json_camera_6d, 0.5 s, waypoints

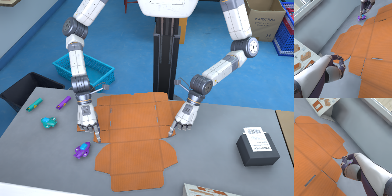R -235 148 968, 4 74 67, 24 64 -73, 0, tips 32 78 95, 29 107 124, 5 40 64, -10 38 59, -22 38 54. L 150 134 973, -1 70 71, 59 -57 57, 0, tips 33 -78 95, 29 -110 121, 5 -40 64, -10 -38 58, -22 -38 54. Base. Camera 1608, -1 -68 -74
{"right": {"position": [-0.235, 0.148, 0.968], "rotation": [0.970, -0.188, 0.156, 0.242, 0.644, -0.726], "gripper": 0.000, "thumb": [0.032, 0.078, 0.095], "index": [0.029, 0.107, 0.124], "middle": [0.005, 0.040, 0.064], "ring": [-0.010, 0.038, 0.059], "little": [-0.022, 0.038, 0.054]}, "left": {"position": [0.150, 0.134, 0.973], "rotation": [-0.807, -0.424, 0.411, 0.591, -0.569, 0.572], "gripper": 0.000, "thumb": [0.033, -0.078, 0.095], "index": [0.029, -0.110, 0.121], "middle": [0.005, -0.040, 0.064], "ring": [-0.010, -0.038, 0.058], "little": [-0.022, -0.038, 0.054]}, "base": [0.000, 0.000, 0.000]}

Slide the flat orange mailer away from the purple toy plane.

{"right": {"position": [-0.236, 0.159, 0.981], "rotation": [0.970, -0.186, 0.154, 0.239, 0.642, -0.728], "gripper": 0.000, "thumb": [0.032, 0.078, 0.094], "index": [0.029, 0.111, 0.121], "middle": [0.005, 0.040, 0.064], "ring": [-0.010, 0.037, 0.059], "little": [-0.022, 0.037, 0.054]}, "left": {"position": [0.150, 0.144, 0.984], "rotation": [-0.811, -0.419, 0.408, 0.585, -0.571, 0.576], "gripper": 0.000, "thumb": [0.033, -0.078, 0.095], "index": [0.029, -0.110, 0.121], "middle": [0.005, -0.040, 0.065], "ring": [-0.010, -0.038, 0.058], "little": [-0.022, -0.038, 0.054]}, "base": [0.000, 0.001, 0.000]}
